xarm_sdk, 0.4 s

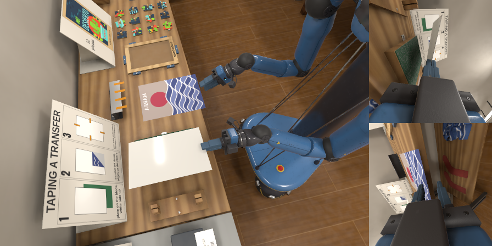R 502 -225 6, 85 0 -53, -53 0 -85, 34. L 594 123 107, 100 0 1, -1 -29 96, 1. Base. Camera 688 407 883, -5 -46 -89, -98 21 -6
right.set_servo_cartesian([501.5, -225.1, 5.6, -121.7, 0.1, -90.0])
right.set_gripper_position(306)
left.set_servo_cartesian([594.1, 122.8, 106.8, 89.6, -16.9, 90.3])
left.set_gripper_position(5)
base.move(0.0, 0.0, 0.0)

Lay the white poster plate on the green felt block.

right.set_servo_cartesian([501.4, -225.2, 5.6, -121.7, 0.2, -90.0])
left.set_servo_cartesian([593.9, 82.0, 56.6, 89.5, -0.9, 89.8])
left.set_gripper_position(3)
base.move(0.0, 0.1, 0.0)
